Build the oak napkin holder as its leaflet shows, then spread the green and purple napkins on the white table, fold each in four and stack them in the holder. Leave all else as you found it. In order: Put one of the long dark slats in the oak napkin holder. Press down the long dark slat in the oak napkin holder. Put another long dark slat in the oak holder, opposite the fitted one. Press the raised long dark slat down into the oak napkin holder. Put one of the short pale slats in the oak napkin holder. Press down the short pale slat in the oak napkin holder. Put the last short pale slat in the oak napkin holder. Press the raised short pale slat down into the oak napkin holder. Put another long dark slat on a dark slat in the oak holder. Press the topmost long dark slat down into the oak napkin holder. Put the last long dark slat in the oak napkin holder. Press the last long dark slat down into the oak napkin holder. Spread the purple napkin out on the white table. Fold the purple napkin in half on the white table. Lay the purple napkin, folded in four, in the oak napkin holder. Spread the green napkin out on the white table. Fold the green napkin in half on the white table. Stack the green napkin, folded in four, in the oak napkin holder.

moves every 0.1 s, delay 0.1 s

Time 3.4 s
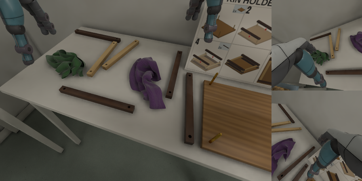C551 R550548355501600499493501600119t521486652i530630654m506630655e650539290 L436548334500600501506501400119t522514652i530370654m506370654e342541263 E496551

hold
E490497
E466490
E433481
E400471
E377465
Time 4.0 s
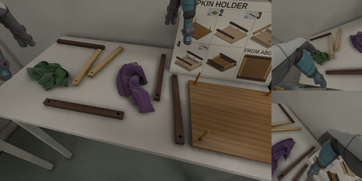C548 R529549361501600499477501597119t521486652i530630654m506630655e639540314 L420549321500600501523501403119t522514652i530370654m506370654e339542235 E486548

E368462
E375464
E398471
E433481
hold
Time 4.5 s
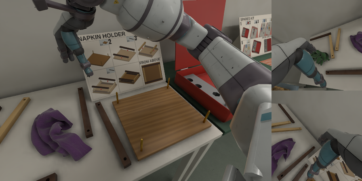C537 R447552351501600500423501564119t521486652i530630654m506630655e563543378 L383552253499600500577501436119t522514652i530370654m506370654e370545136 E450538

hold
hold
hold
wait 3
E507499
E526499
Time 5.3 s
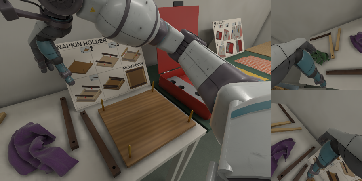C536 R438552346501600500418501558119t521486652i530630654m506630655e551544383 L382553243499600500582501442119t522514652i530370654m506370654e378545126 E445536

E552499
E581499
E609498
E633498
E651498
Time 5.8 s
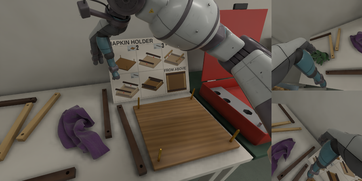C536 R484553361501600500445501583119t521486652i530630654m506630655e603544354 L395553286499600500555501416119t522514652i530370654m506370654e348546178 E466536

E663497
E669497
E669497
E661498
E647498
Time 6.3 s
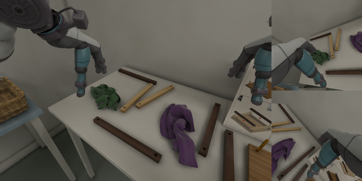C535 R591553326500600499530501595119t521486652i530630654m506630655e661544229 L476553348500600501470501405119t522514652i530370654m506370654e363546316 E517535

E627498
E603498
E574499
E543499
hold
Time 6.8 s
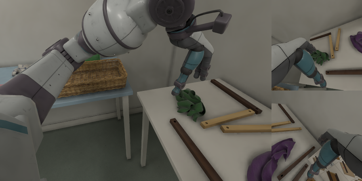C534 R629553258500600499579501562119t521486652i530630654m506630655e631544139 L547553341500600501421501439119t522514652i530370654m506370654e436546379 E552534

hold
hold
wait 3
E498500
E483501
E455501
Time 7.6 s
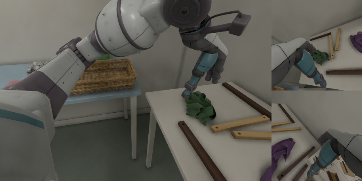C534 R630553253500600499581501559119t521486652i530630654m506630655e628544134 L551553339500600501419501442119t522514652i530370654m506370654e441546381 E554534

E420502
E390502
E370503
E365503
E374503
